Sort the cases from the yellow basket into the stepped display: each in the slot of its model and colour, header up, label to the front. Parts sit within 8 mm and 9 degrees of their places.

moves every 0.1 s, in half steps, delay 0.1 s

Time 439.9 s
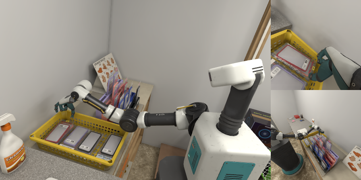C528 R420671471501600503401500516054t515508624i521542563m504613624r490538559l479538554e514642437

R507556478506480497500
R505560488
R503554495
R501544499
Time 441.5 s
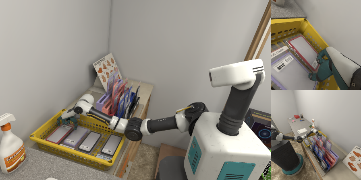C528 R425690467501600507400501505054t515508624i521542563m504612625r490538559l479538554e521655435

R503480500m500498500
R502470517496506501500m500501499
R502466536493514504500m500503498
R503468548491520505500m500503499
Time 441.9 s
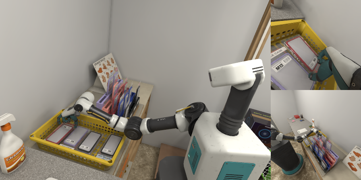C528 R425686469501600505400501507053t515508624i521542563m504611625r490538559l479538554e521654436

R503474546493518504500
R503482530494512503500
R502490509
hold
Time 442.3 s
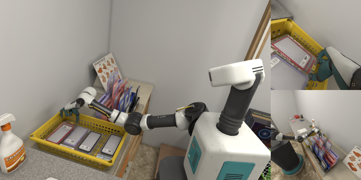C528 R425682477499600500402499518054t515508624i521542563m504613624r490538559l479538554e521650441

hold
Rt500501500m500493501
hold
hold
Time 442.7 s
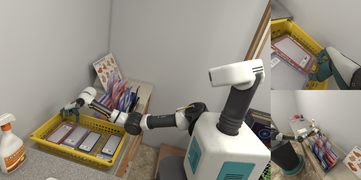C528 R425682477499600500402499518052t515509624i521542563m504610625r490538559l479538554e521650441

hold
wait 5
R505500493500504500500
R508506491501506499500
R508518491
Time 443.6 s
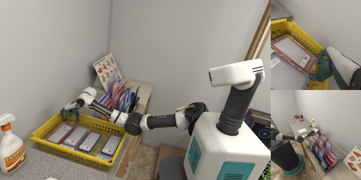C528 R425683476499600500402499519050t515509624i521542563m504606625r490538559l479538554e521651441

R504526496501502501500
R503528497
R501522499
R502512496500500500500
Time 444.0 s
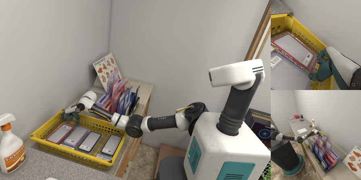C528 R426689476499600501402499521050t515509624i521542563m504606625r490538559l479538554e522654440

R502506496
R503500497
hold
hold
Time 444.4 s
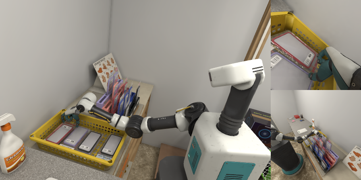C528 R426690475499600501402499521050t515509624i521542563m504606625r490538559l479538554e522654439

hold
hold
R501496499
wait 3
Rt500506500m500489501
hold
Rt499507500m500489501
Rt499508500m500489500
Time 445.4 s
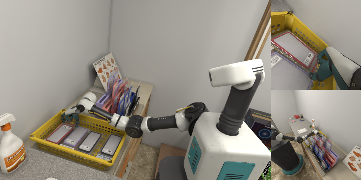C528 R426690476499600501402499521044t515512624i521542563m504600626r490538559l479538554e522654440

Rt499509500
Rt499511500
Rt499512499
Rt500514498
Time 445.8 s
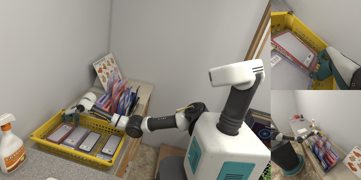C528 R426690476499600501402499521042t515513625i521542563m504598626r490538559l479538554e522654440

hold
R501496499
hold
hold
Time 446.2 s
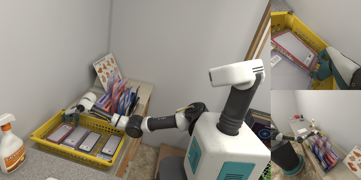C528 R426690476499600501402499521042t514514625i521542563m503599626r490538559l479538554e522654440

R503490497504500499500t501500500
R502480496510500496500
R500468494517500495500t502500499
R500460494522500494500t501504500
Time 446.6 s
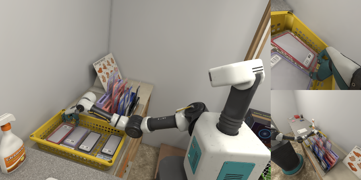C528 R426689476501600504402500521043t515511625i521542563m503596626r490538559l479538554e522653439

R503456497526500493500t500509500
R503456503527500492500t499514500
R504460513526498493500
R506468522522498494500
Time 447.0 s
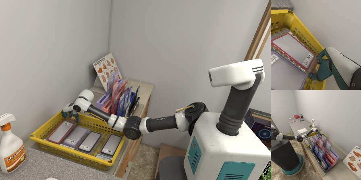C528 R426682476505598520402501521044t516510625i521542563m503596626r490538559l479538554e519652435

R510484529509500498500t500505499
R512496532499500501500t499506498
R509502522496500501500t499507498
Rt499510498
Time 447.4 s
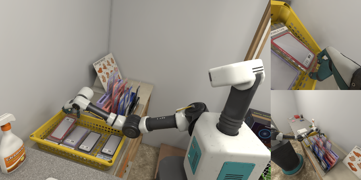C528 R427678482508596528402502520043t515511625i521542563m503597626r490538559l479538554e519651436

Rt500513499
Rt500516499
hold
R504496499t502489500m500511499
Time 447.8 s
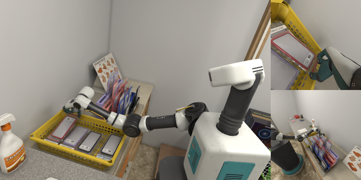C528 R427679483507596527402502520043t514513624i521542563m503598626r490538559l479538554e519650437

Rt503487499m500511498
Rt505486499
Rt501493499m500509498
Rt498499500m501505500
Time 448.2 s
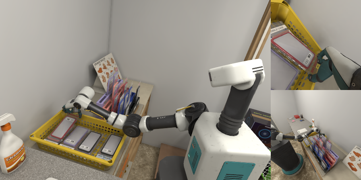C528 R427679483507596527402502520058t517503624i521542563m503609624r490538559l479538554e519650437

Rt497503501
Rt498504501m500502500
Rm500501500
Rt500502500
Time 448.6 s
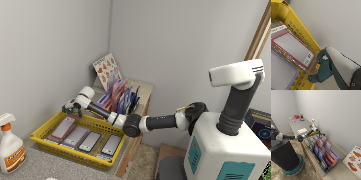C528 R427679483507596527402502520060t515503624i521542563m504614624r490538559l479538554e519650437

hold
Rt500501500
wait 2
R508500506499500499500
R513506515499498496500
R513514515499498496500
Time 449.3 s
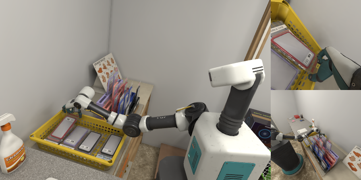C528 R428679484508596527402503520058t515505624i521542563m504615624r490538559l479538554e519650437

R507516505
R504512499
hold
hold
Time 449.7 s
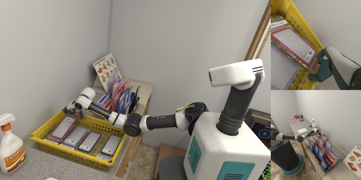C528 R429683486509596526402504519058t515505624i521542563m504615624r490538559l479538554e520651438

hold
Rt500511500m500491502
hold
Rm500491502
Rt500506500m500491502
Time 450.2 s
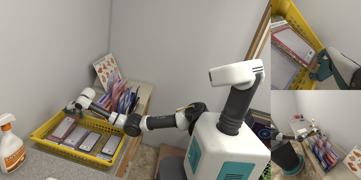C528 R429683486509596526402504519049t515512624i521542563m504609625r490538559l479538554e520651438

Rt499508499
Rt499511499
Rt499514499
Rt499515499
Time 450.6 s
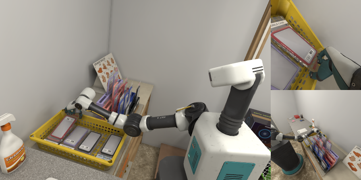C528 R429683486509596526402504519045t515514624i521542563m504606626r490538559l479538554e520651438

hold
hold
hold
R502490496503500500500
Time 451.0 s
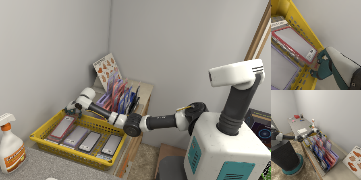C528 R429683486509596526402504519040t514521624i521542563m504608626r490538559l479538554e520651438

R500484494504500499500
R499476490510500499500
R498470486516500499500
R497462479521498500500
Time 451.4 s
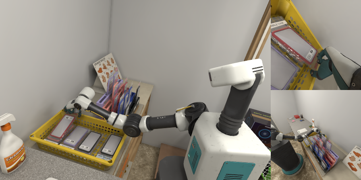C528 R429680485510595531402504520040t514521624i521542563m504608626r490538559l479538554e519651437

R496454474526498499500
R496450469533498498500
R495448464534496496500
R494446460536496495500
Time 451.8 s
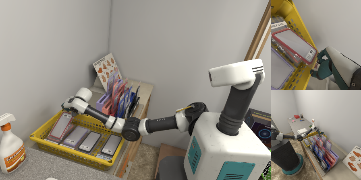C528 R428671481510587549402501519040t514521624i521542563m503609626r490538559l479538554e518652431

R492442458534498493500
R491442457532498493500
R492446458529500493500
R492452464524500494500
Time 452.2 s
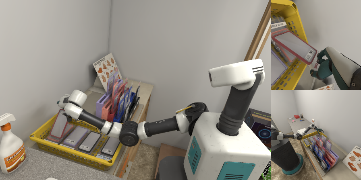C528 R426660473513573567401502517040t514521624i521542563m503609626r490538559l479538554e515651421

R492456467522500494500
R493456471517500495500
R497454473514498495500
R501444475513496496500
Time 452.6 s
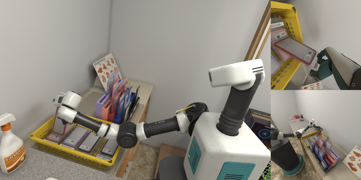C528 R424651468516562577402503517040t514521624i521542563m503609626r490538559l479538554e512648415

R506434476513492496500
R513430478510484496500
R522434483506478497500
R530444489504470499500
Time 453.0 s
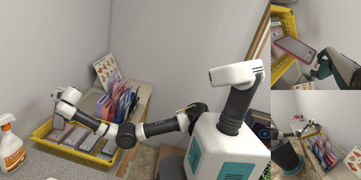C528 R425638464511556582401505509040t514521624i521542563m503609626r490538559l479538554e511646411

R537454496501466499500
R541466501497464500500
R541474504496464501500
R537484502497468500500
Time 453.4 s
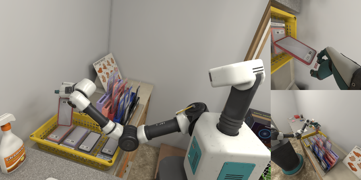C528 R431631463491556582401505486040t514521624i521542563m503609626r490538559l479538554e514651413

R533486500497472500500
R524490500497480500500
R516492499499486501500
R509496498
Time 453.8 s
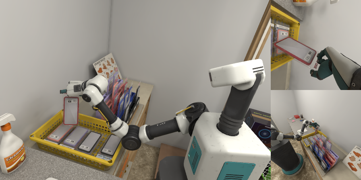C528 R436629464476557579405504468040t514521624i521542563m503609626r490538559l479538554e518656420

R506496497
hold
hold
B499500500
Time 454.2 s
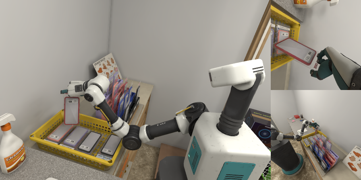C528 R436629464475557578406504467040t514521624i521542563m503609626r490538559l479538554e519657421

B491502496
B476505489
R510492496500500500500 B460509482
B450511478
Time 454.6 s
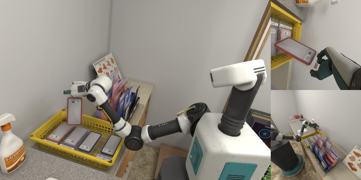C528 R443630466477557579405505469040t514521624i521542563m503609626r490538559l479538554e523657421

B450511478
B457509481
B471506487
B488503495
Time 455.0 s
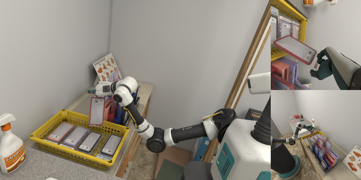C528 R473627469481557580403503474040t514521624i521542563m503609626r490538559l479538554e547657421

hold
hold
hold
hold
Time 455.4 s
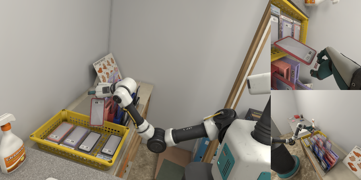C528 R470630469482557580403505474040t514521624i521542563m503609626r490538559l479538554e550657420

hold
R507492496
hold
hold
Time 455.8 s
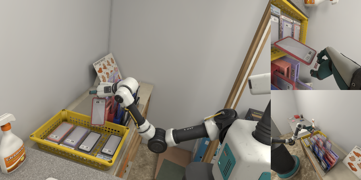C528 R472628469481557580403504475040t514521624i521542563m503609626r490538559l479538554e550657420

hold
R503494497
R507484502500496500500
R509470508500492500500
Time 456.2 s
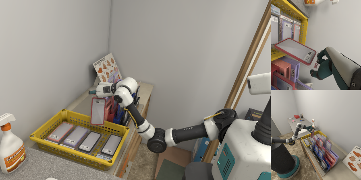C528 R472629469481557580403504474040t514521624i521542563m503609626r490538559l479538554e550657420

R515446516500484500500
R519428524500476497500
R522406534500470497500
R526396538500466497500
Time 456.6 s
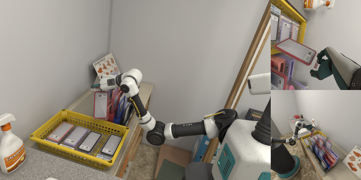C528 R474618473472557577408506462040t514521624i521542563m503609626r490538559l479538554e549652428

R530390543501464499500
R531390547501462499500
R530398551503462500500
R528406555503460503500
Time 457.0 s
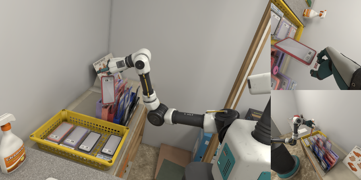C528 R479597483454557568420508440040t514521624i521542563m503609626r490538559l479538554e550636447

R525418561504460504500
R523428568505460506500
R520446571507462507500
R517458573508462512500
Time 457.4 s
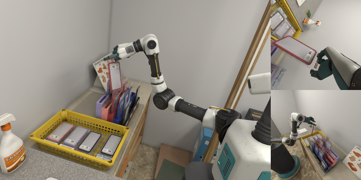C528 R483581496436553555439508421040t514521624i521542563m503609626r490538559l479538554e557619461

R516474572509464516500
R519484572509466519500
R520492571512468522500
R522500566510468523500
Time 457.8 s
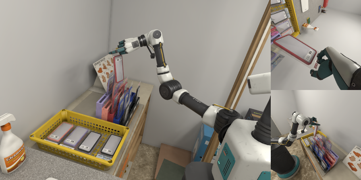C528 R485577511419543539460508409040t514521624i521542563m503609626r490538559l479538554e564608469

R524508557511472525500
R526512550511474528500
R525516540511480528500
R523514528509482525500
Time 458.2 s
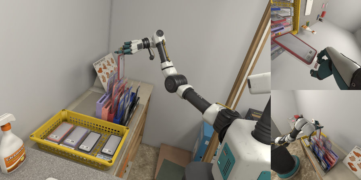C528 R489578523406524524477509403040t514521624i521542563m503609626r490538559l479538554e571599473

R517510517508488517500
R511504503505492512500
R507502496
R507500493
